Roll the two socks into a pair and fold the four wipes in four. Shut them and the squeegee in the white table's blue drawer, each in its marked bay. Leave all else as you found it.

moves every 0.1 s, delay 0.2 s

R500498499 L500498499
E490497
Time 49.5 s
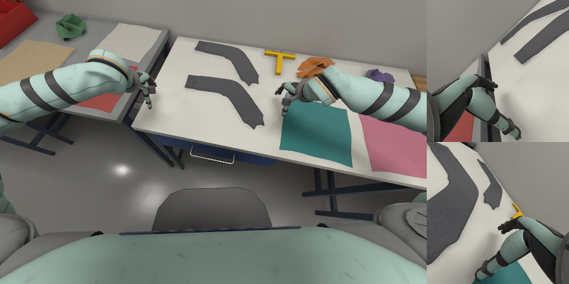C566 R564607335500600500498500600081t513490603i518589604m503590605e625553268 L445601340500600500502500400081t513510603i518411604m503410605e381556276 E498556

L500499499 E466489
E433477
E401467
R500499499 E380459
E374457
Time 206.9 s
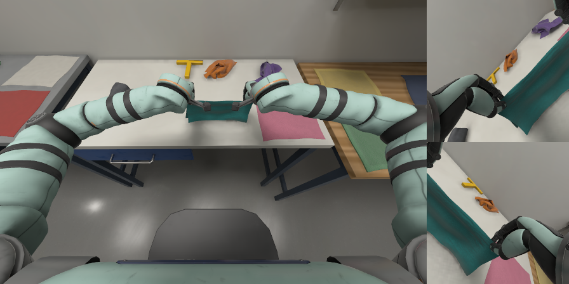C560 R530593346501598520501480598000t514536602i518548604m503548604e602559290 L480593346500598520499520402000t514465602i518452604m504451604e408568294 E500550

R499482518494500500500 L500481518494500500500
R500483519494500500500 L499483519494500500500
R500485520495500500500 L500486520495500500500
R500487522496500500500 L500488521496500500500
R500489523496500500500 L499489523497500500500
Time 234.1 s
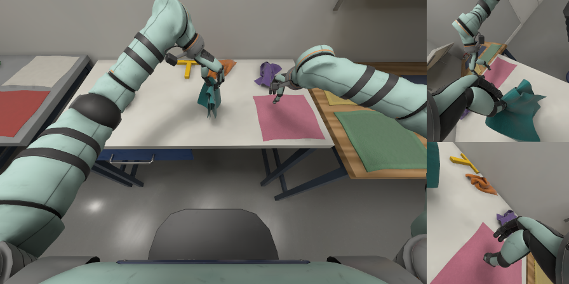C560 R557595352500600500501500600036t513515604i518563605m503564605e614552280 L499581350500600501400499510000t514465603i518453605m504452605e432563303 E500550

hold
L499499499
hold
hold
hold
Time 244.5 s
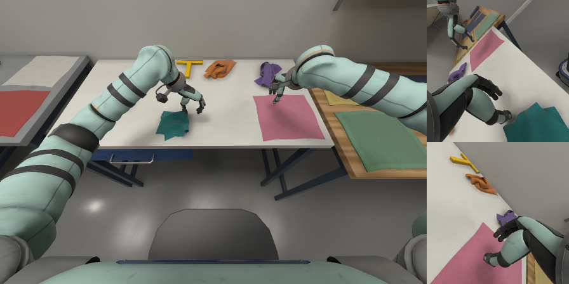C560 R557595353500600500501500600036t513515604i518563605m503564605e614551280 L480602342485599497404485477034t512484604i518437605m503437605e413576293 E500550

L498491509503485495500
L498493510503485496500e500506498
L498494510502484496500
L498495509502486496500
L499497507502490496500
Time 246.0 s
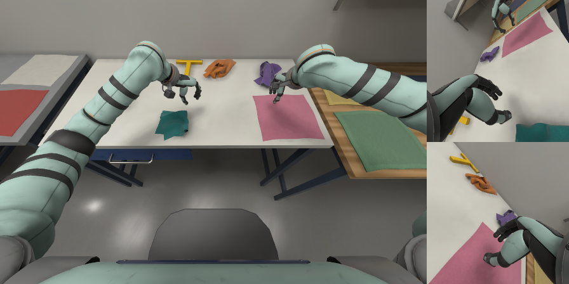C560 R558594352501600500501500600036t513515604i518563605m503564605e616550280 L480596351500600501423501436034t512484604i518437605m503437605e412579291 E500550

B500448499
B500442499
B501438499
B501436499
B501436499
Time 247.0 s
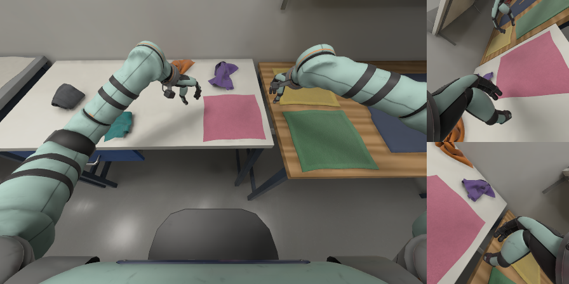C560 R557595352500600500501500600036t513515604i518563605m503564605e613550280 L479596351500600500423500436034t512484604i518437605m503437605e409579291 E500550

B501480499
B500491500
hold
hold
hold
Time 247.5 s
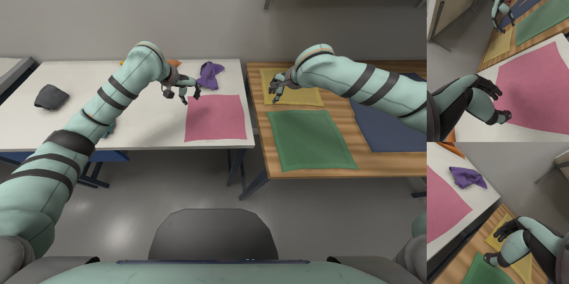C560 R556595352500600500501500600036t513515604i518563605m503564605e612550280 L478596351500600500423500436034t512484604i518437605m503437605e408579290 E500550

hold
hold
hold
hold
hold
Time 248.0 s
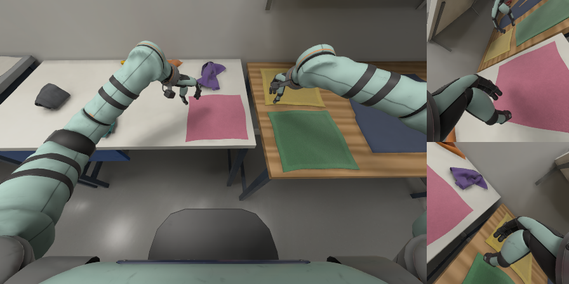C560 R557595352500600500501500600036t513515604i518563605m503564605e614550280 L479596351500600500423500436034t512484604i518437605m503437605e410579291 E500550

hold
hold
hold
hold
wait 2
R494499502m500499500 L499498503500496500500
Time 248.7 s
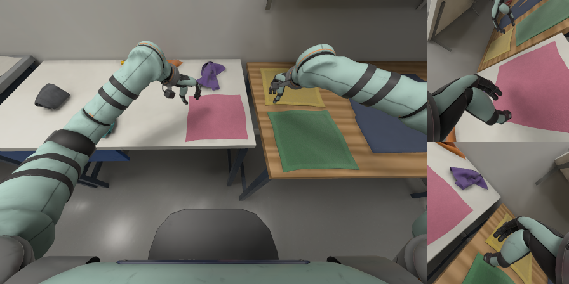C560 R557595352500600500501500600036t513515604i518563605m503564605e614550280 L479596351500600500423500436034t512484604i518437605m503437605e410579291 E500550

R489499506i500499500 L498499507500492500500t500499500
R484500510t500504500i500497500m500498500 L497501511500488500500i500501500m500501500
R480501513t500501500i500499500 L497502514500484500500
R478502514t500504500i500497500m500498500 L497502514500483500500
R479504513t499500500i500499500 L497502514501484500500i500501500m500501500
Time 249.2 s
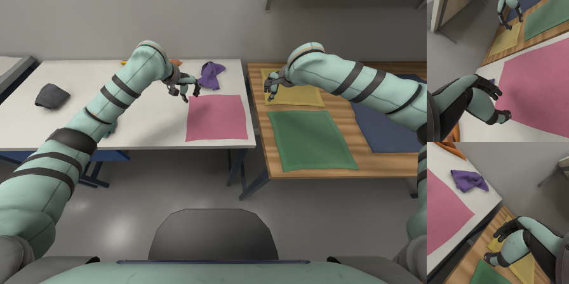C560 R552595356500600500501500600033t513517604i518562605m503563605e610552283 L479597355500600500433500426033t512483604i518438605m503438605e411578292 E500550

R480505513 L497504514501484500500t501496500i500502500
R480506514t500499500 L497506514500483500500t500499500i500501500
R480507514500499500500t500500501 L497507514500483500500t500497500i500502500m500501500
R480507514t500501500 L498507513501483500500t500501500i500500501
R481509513 L498508513501484500500
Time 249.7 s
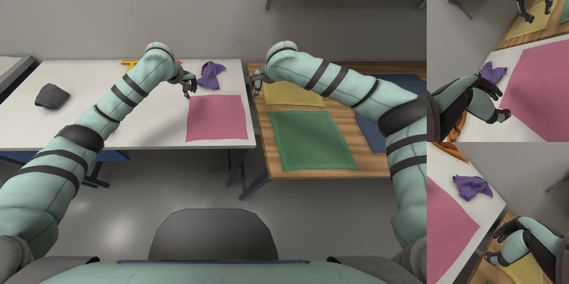C560 R540599364500600500500500600031t513517604i518560605m503561605e599555292 L477600363500600499460499408029t513481604i518439605m503439605e415578293 E500550

R482513513 L498511513501484500500i500499500
R483518513501499500500 L498516513501483500500
R483521513 L499519512500484500500
R487518510 L499516510500488500500
R492513506 L499511506501491500500
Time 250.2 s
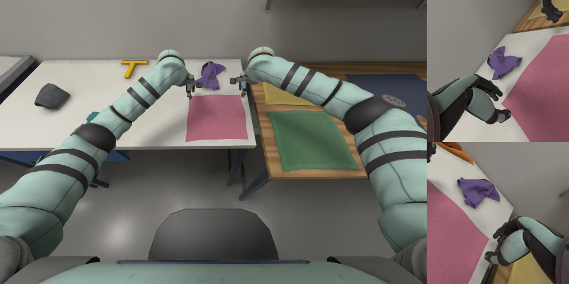C560 R530607373500600500499500600030t513518604i518561605m503561605e587560298 L476608371500600500491500400030t513482604i518439605m503440605e422579295 E500550

R496506502 L500504502
L500500499
R500498498500499500500 L500498498
hold
hold
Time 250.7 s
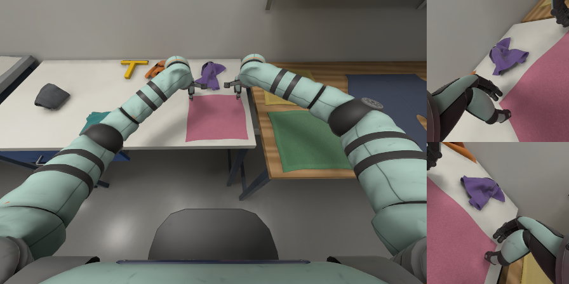C560 R527613375500600500499500600030t513518604i518560605m503561605e581563299 L476613374500600500502500400030t513482604i518439605m503440605e427580295 E500550

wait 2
R501500499 L500500499
R501503499 L500503499499500500500
R500506499 L500505499
R500507499499500500500 L500506499
R500507499 L500507499
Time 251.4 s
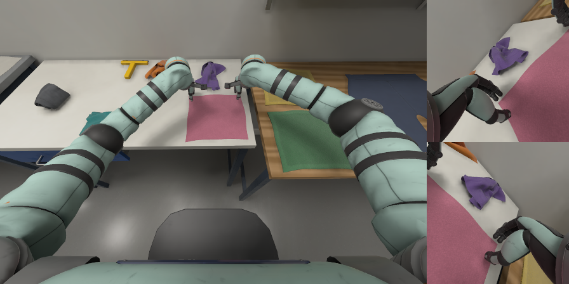C560 R528614376500600500498500600030t513518604i518560605m503561605e581564299 L476614374500600500501500400030t513482604i518439605m503440605e427581295 E500550

R500507499 L500507498499500500500
R500505499 L500505498
R500503498 L499503499
R500503498499500500500 L499503499
hold
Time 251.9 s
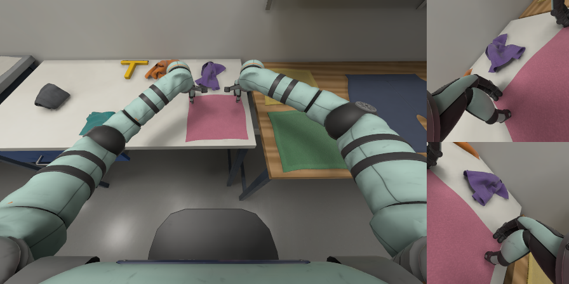C560 R528618376500600499498501600030t513518604i518560605m503561605e580566299 L476617374500600499501499400030t513482604i517439605m503440605e428582295 E500550

Rm501500500 Li500501500m500499500
hold
Rt500502500i500497500m500498500 Lt500498500i500502500m500502500
Rt500503500i500498500m500499500 Lt500496500m500501500
Rt501509499i500494499m500497500 Lt501489498i500506499m500503500
Rt500501500i500499500m500499500 Lt502482496i500511498m500505499
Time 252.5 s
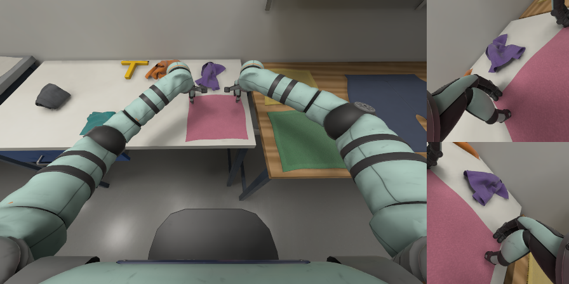C560 R528618376500600499498501600029t513519604i518560605m504560605e579566299 L476618375501600499501499400029t513481604i518439605m503440605e428582296 E500550

Rt500507498i500495499m500497499 Lt502483495i500512498m500506499
Rt501512496i499491498m500495499 Lt501488496i500509498m500505499
Rt501516495i499489497m500494498 Lt500493498i500506499m500504500
Rm500495499 Li500505499m500503500
Ri500495499m500497500 Lt500495499m500503500
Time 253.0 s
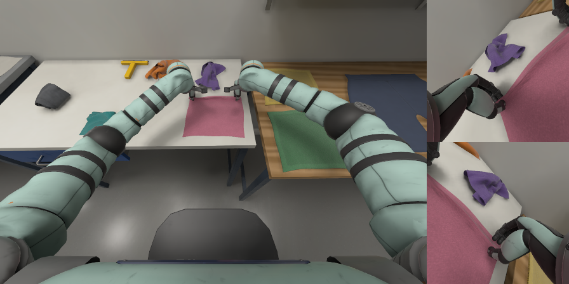C560 R528618376500600499498501600011t514530602i517552603m504555604e579566299 L476618375500600499501499400001t515463600i518451603m504448603e428582295 E500550

Rt500504499i500496500m500498501 Lt500494498i499506498m500503500
Rt500505498i500495499m500498500 Lt500493498i499507498m500503500
Rt501506498i500494499m500497500 Lm500503500
Rt501507498i500494498m500497500 Lt500492497i500509497
Rt501508498i500493498 Lm500502499
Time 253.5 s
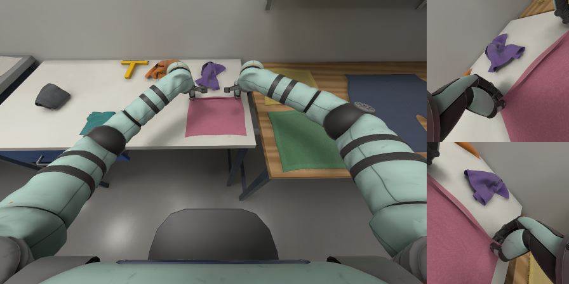C560 R527618376500600498498502600000t514536600i517548603m504550603e579566299 L476618375501600499501499400000t514462601i517451604m504452603e428582295 E500550

Rm500497499 Lt500491497i500510497m500502499
Rt500509497i500492498
Rm500496499
Li499511496m500502500
Rt500510496i499491497m500496499 Lt500490496
R500501499m500496499
R500498497500500500500 L499499498
R500494495t501511495i499491496m500495498 L499495496
R500489492501500500500 L499489493501500501500i500512496m500502499
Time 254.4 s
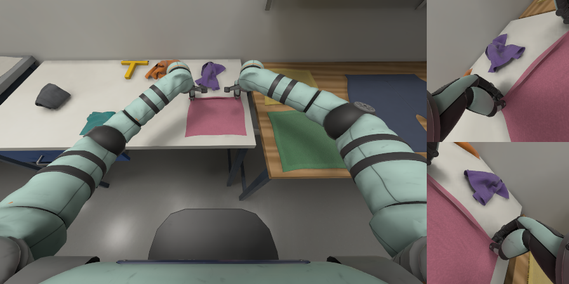C560 R528618376500600498498502600000t514536602i517547604m503548604e579566299 L476618375501600499501499400000t514462602i517450605m503455603e428582295 E500550

R500485489502500500500i500490496 L500484490502500500500
R500484487503500500500t501511496 L500484488503500500500t501489495
R500484486504500500500 L500485488504500500500
R500485487504500500500e511494497 L500486487504500500500
R500487487504500500500t500512495 L500486486504500500500m500502500
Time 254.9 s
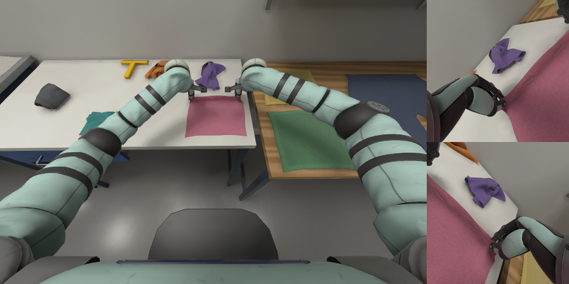C560 R528612371500600502498498600000t514537602i518547604m503545603e584565297 L476612370500600502501502400000t515462602i518451605m503456603e425583294 E500550

R500488486504500500500 L500487486505500500500
R500488485505500500500m501497499 L500488486505500500500
R500487485505500500500 L500488485505500500500t500488495i499513495
R500487485505500500500 L500488484505500501500
R500489484506500500500 L500488484506499501500
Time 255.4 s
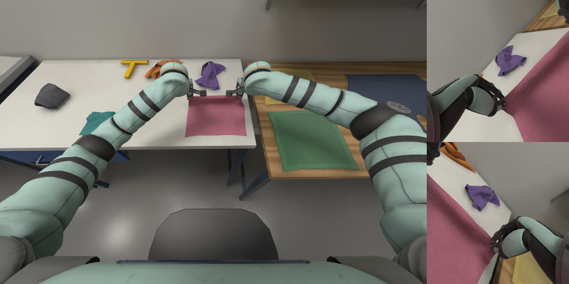C560 R528605364500599512498488599000t515537602i518547605m504545603e591562295 L476605363500599512501512401000t515462602i518451605m503457603e420585291 E500550

R500490483506500500500 L500490483506500500500
R500492483506500500500 L500492483506500500500m501502499
R500495483507500500500 L500495483506500500500
R500499482507500500500 L500499482507500500500
R500502482507500500500 L500502481508500500500m500502499e491508489
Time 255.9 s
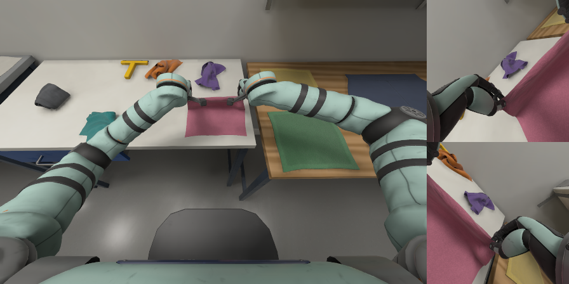C560 R528600356500597523498477597000t515537602i518547605m504545603e596563292 L476600355500597523502523403000t514462602i518451605m504456603e416589287 E500550

R500504481508500500500 L500504481508500500500e490507489
R500506481508500500500 L500506482508500501500
R500507483508500501500i498489496e504511493 L500507483508500501500
R500508484508500501500e503511493 L500508484507500500500
R500510485507500500500i499489496e502514492 L500510485507500500500
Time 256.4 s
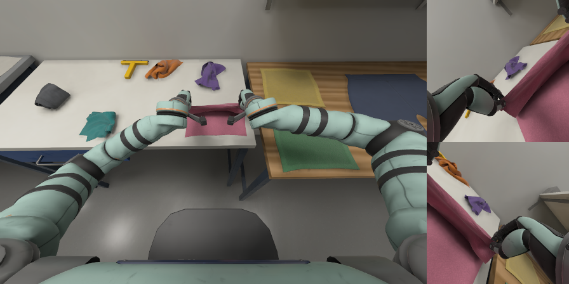C560 R528603347499593537498463593000t515537602i518547605m504545603e600568288 L476602346499593538501538408000t514462602i518451605m504456603e412594281 E500550

R500511486507500500500e501515492 L500511486508500500500
R500513487508500500500t501513495e500515492 L500513487508500500500
R500514488508500500500e499515492 L500514489507500500500
R499515490507500500500m500497499e499514492 L500514491507500500500
R500515492506500500500 L499514492506500501500
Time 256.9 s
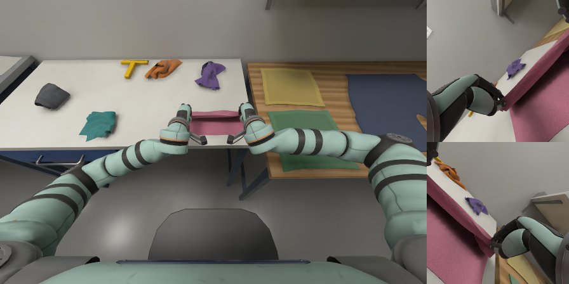C560 R528609340499586551498449586000t514537603i518547605m504545603e602576283 L476609339500586551502551414000t514462602i518450605m504456603e408599273 E500550

R500511494505500500500i499488495m500496499 L499511494505500500500
R500508496504500500500t500513494 L500508496503500500500
L500504498
R500500499t500514494m500496498 L500500499501500500500
R500499499
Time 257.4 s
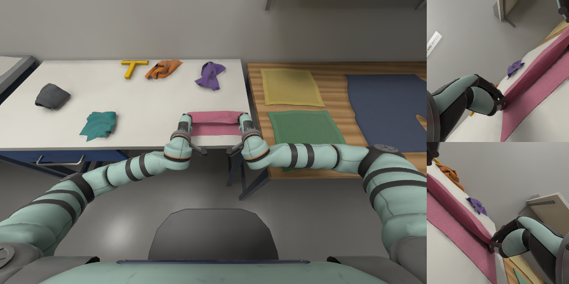C560 R528616337499581559498441581000t514537603i518547605m504544604e601582280 L476616336499581558501558419000t514462602i518450605m504456603e406601269 E500550

hold
hold
hold
R500499500
R501499500
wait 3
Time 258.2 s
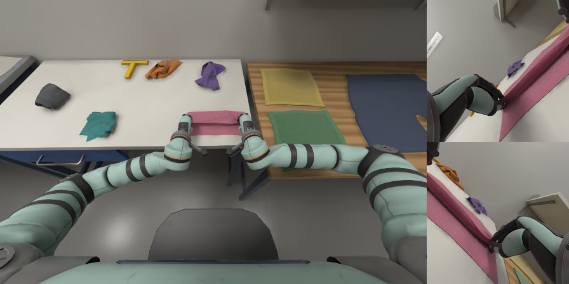C560 R528616337499581559498441581000t514537603i518547605m503544604e602582279 L476616337499581559501559419000t514462602i518450605m504456603e405601268 E500550

Rt500512495i499489496 Lt500490496i499513495m500502499
Rt499505498i499494498m500499500 Lt499497499i500508497m500499500
R500498499t499495501i499501500m500505501 L500498499t498507501i500501499m500495501
Rt498492501i499504500m500506501 Lt498510502i500499500m500494502
Rt499491501m500506501 L500498498t498511502m500494502
Rt499494501 Lt499506502m500497501
Rt500498500m500501500 Lt500502501
hold
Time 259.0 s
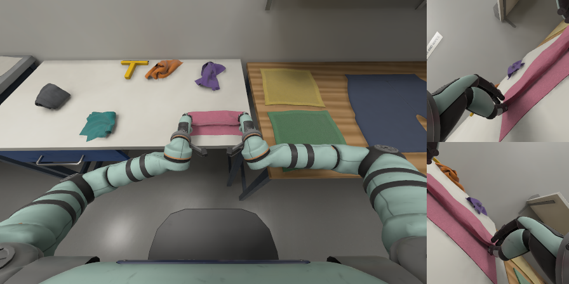C560 R528616337499581559498441581009t513529604i518550605m503550605e602582279 L476615336499581559501559419009t512471604i518450605m504450605e406602268 E500550

R500498498t500498500i500502500m500502500 Lt500502500i500498500m500498500
L500498499
Ri500502500 Li500498500
R499498499
Rt500497500i500503500m500503500 Lt501503500i500497500m500497500
R500498499 L500498499
hold
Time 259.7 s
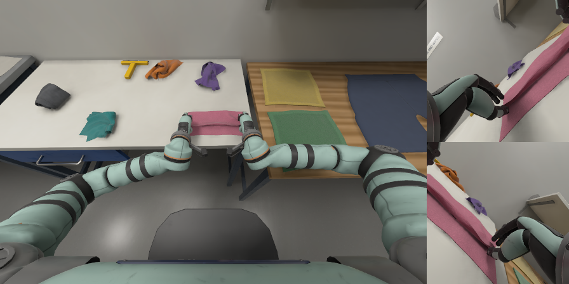C560 R528616337499581559498441581014t513526604i518553605m503553605e602583279 L476615336499581559501559419015t512474605i518447605m504447605e406602268 E500550

R500498499 Lt500501500
Rt500497500i500503500m500503500 Lt500503500i500497500m500497500
L500498498
R500498498i500502500m500502500 Li500498500
Rt500498500
Rt500498501
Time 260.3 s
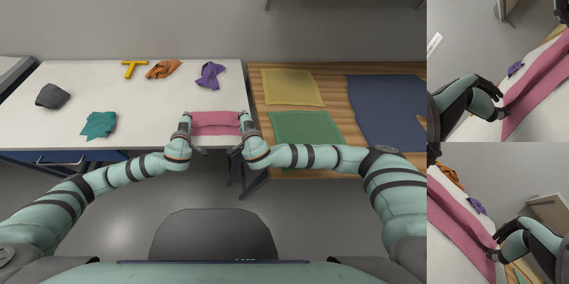C560 R528615337499581559498441581022t512523604i518558605m503558605e602582279 L476615336499581559501559419023t513478605i518443605m504442605e406602268 E500550

Lt500502500
Rt501498501
hold
Rt501497500
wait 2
R499494498496500500500t500497500 L499494498496500500500
R499490496492500500500 L499489496492500500500t500502500
R500488497488501499500t500499500e501488508 L500488496488500500500t500501500e506499507
R501488498485501499500t500501500e500484510 L500489498485500499500t500499500e510499509
